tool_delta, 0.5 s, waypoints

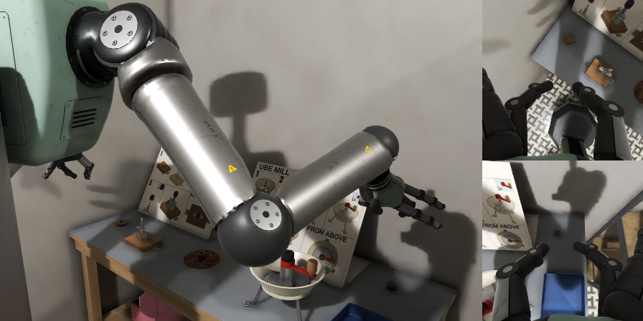R 348 344 854, 47 70 54, 81 -9 -58, 35, tips 0 -30 145, 23 101 130, 0 23 146, -23 101 130. L -516 361 1207, 8 86 50, 99 0 -16, 28, tips 0 24 145, 23 -103 129, 0 -22 147, -23 -102 129. Base. Camera 621, 0 25 97, 100 0 0

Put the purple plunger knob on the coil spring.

R466516609484476530505t500500501i500501499m500505501r500501499 L501497498501500500500t500500500i500500500m500500500r500501500 B500500500
